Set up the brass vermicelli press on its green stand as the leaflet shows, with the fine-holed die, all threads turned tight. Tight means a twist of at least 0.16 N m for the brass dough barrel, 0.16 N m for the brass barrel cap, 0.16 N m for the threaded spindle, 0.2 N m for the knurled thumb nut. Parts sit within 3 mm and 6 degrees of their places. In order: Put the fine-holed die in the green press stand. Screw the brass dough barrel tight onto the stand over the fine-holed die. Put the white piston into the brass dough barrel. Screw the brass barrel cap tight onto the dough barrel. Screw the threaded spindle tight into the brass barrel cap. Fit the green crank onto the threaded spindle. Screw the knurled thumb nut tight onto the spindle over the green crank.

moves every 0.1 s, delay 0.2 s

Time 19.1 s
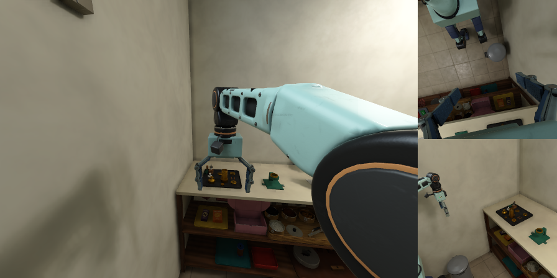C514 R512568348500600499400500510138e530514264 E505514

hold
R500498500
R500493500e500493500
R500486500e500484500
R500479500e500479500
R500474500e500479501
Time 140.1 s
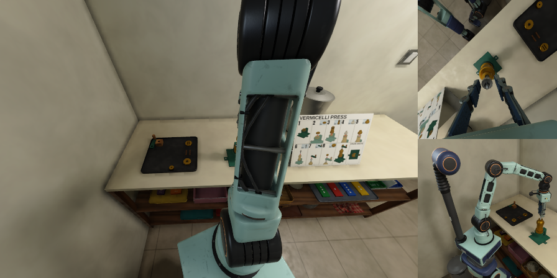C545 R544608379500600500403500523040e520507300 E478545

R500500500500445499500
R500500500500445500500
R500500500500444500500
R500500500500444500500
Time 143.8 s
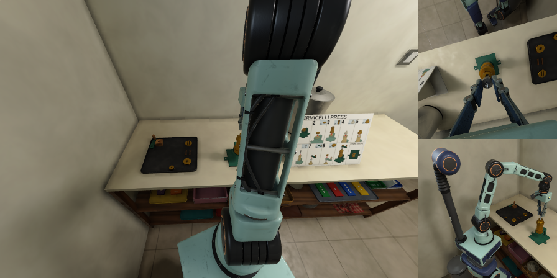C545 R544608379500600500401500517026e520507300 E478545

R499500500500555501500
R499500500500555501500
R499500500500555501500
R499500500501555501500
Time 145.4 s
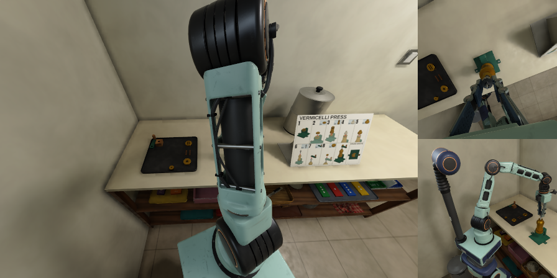C545 R544609379500600500597500476026e505510305 E478545

hold
hold
R499500500500500501513
hold
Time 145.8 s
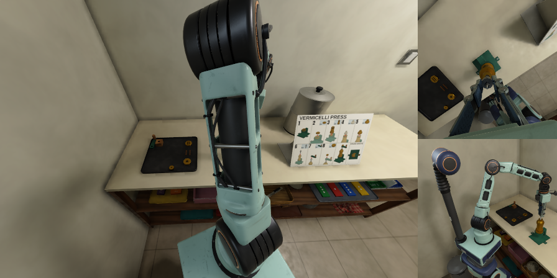C545 R544609379500600500594500466026e505510305 E478545

hold
hold
R501500500500495500500
R501500500500486500500
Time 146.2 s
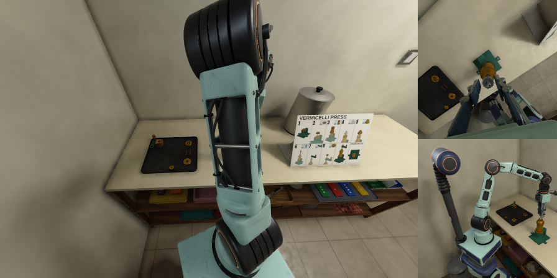C545 R544609379499600500594500467040e505510305 E478545

R501500500500474499500
R501500500500464499500
R500500500500457500500
R500499500500456500500
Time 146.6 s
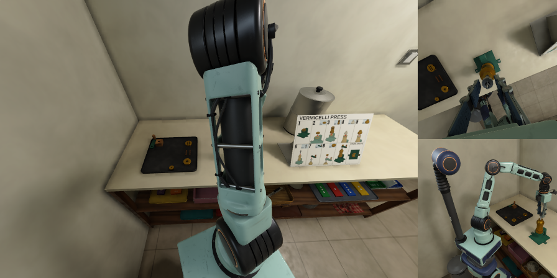C545 R544609379500600500600500510040e508510305 E478545

R500499500501461500500
R500500500501468500500
R500500500500480500475
R500500500500492500500
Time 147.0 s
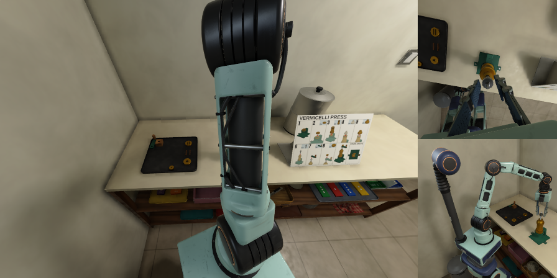C545 R544609379500600500583500556040e511508303 E478545

R500500500500498500500
hold
hold
hold
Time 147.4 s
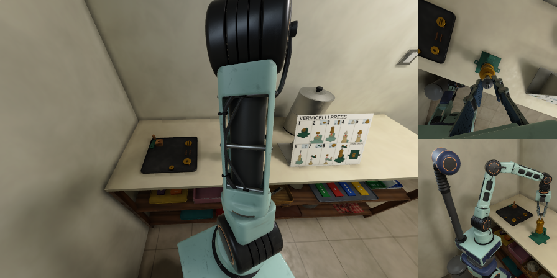C545 R544609380500600500578500562027e511508303 E478545

R500500499500505500500
R500500499500515500500
R500500499499522500500
R500500499499526500500
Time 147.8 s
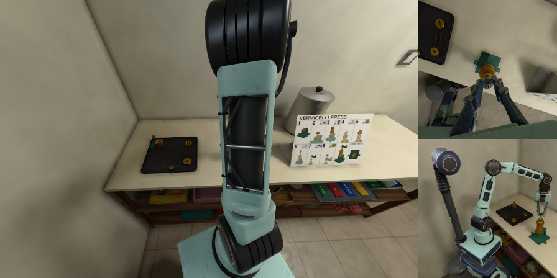C545 R544609379500600500584500555027e511508303 E478545

R499500499500526500500
R499500499500525500500
R499500499500521500500
R499500500500517500500
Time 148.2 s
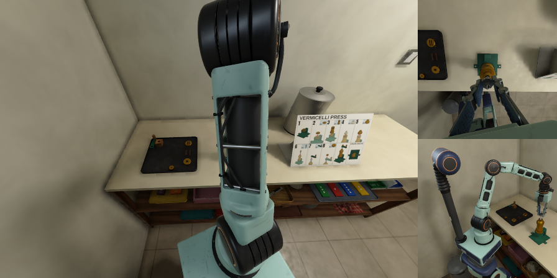C545 R544609379500600500598500521027e509509304 E478545

R499499500500512501500
R499499500500506501500
hold
R499499500500501500500
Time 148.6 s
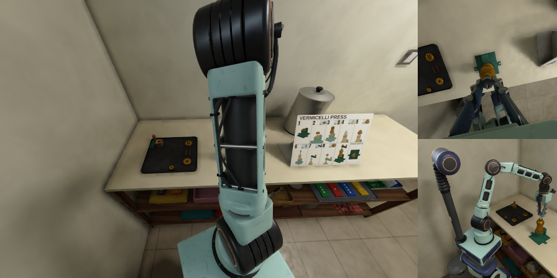C545 R544609379500600500600500505027e508509304 E478545

hold
hold
R499499500500509500500
R499499500500516500500
R499499499500512500500
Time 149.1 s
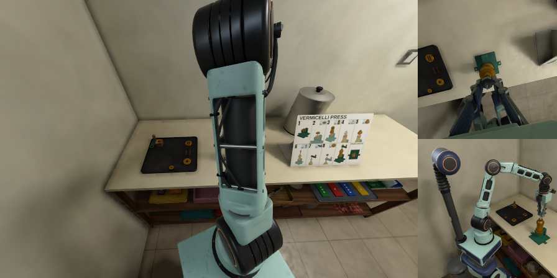C545 R544609379500600500600500496027e507510304 E478545

R499499500500505500500
hold
hold
R499499500500501501513
